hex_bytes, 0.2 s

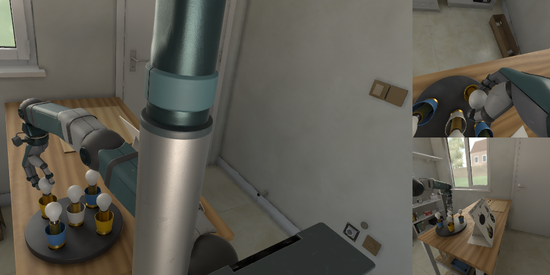R -427 638 816, 54 80 -26, -72 60 34, 52, tips 15 13 124, 22 80 125, 4 81 125. Base. Camera 796, 6 44 89, 99 -14 0

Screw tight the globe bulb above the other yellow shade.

80F7FB8067FB4CC3C1742800800800800800800800800800800800800
